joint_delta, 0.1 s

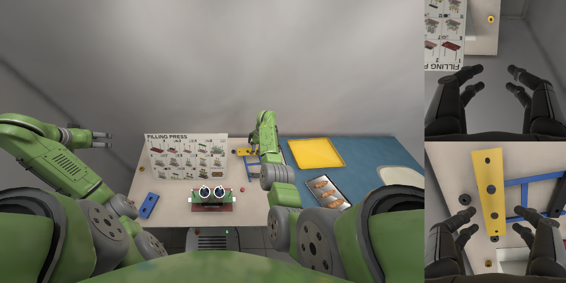R joints 8 13 42 37 144 114 -43, 575 -261 919, -2 2 -100, -100 4 2, 66, tips 19 -41 146, 18 41 147, -18 41 147, -18 -41 147. L joints 49 -16 74 80 140 153 -8, 438 459 1193, 50 1 -87, 0 100 0, 42, tips 19 29 147, 18 -29 147, -18 -28 146, -18 29 146. Torso joints 843. Base. Camera 106 0 1678, 56 0 -83, -1 -100 0

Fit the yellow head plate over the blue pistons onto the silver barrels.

R509521450491530428489501t500500500i500500500m500500500r500500500 L501499501500500501499501t500500500i500500500m500500500r500500500 B500500500
